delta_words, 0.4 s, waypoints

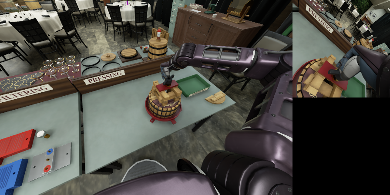R 96 361 427, 0 100 0, -41 0 91, 0, tips 18 37 67, 16 35 102, 5 37 62, -8 34 55, -19 33 50. Base. Head -14 52. Camera 1446, 0 78 62, 100 0 0

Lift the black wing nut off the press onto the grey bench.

R right 19 up 8 away 10 ccw 11t500501500i499504502m500499501r500500500l500500500 B500500500
